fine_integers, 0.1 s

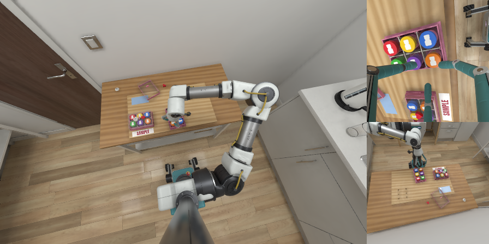R 472 -8 117, 22 10 -97, -76 64 -11, 50, tips 0 -32 199, 27 15 200, -27 16 200. Base. Camera 147 -18 897, 35 -7 -93, -21 -98 0
47241,-847,11731,-12354,26170,-34,5027,0,-3171,19940,2720,1546,19951,-2732,1590,19979,0,0,0

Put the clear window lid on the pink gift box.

47202,-1046,11725,-12360,26180,-36,5040,0,-3177,19937,2733,1542,19945,-2736,1602,19973,191,451,38
